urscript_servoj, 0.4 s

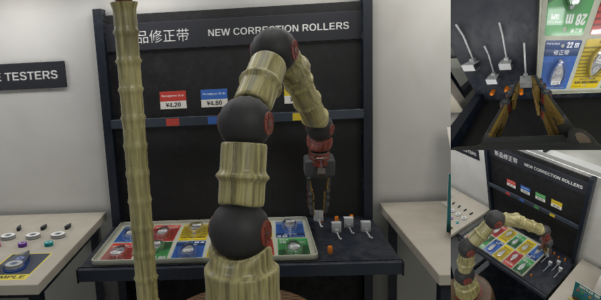R joints 19 13 27 90 10 37 -32, 646 -181 75, 26 2 -97, -9 100 0, 29. Torso joints 39. Base. Camera -988 -133 566, 97 15 -18, 14 -99 -5
servoj([0.3329, 0.2197, 0.4665, 1.5673, 0.1786, 0.6470, -0.5531])
rq_move(199)
set_torso([0.039])
set_base([0.000, 0.000, 0.0000])

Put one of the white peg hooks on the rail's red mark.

servoj([0.2306, 0.0793, 0.3956, 1.6137, 0.1379, 0.8146, -0.4327])
rq_move(211)
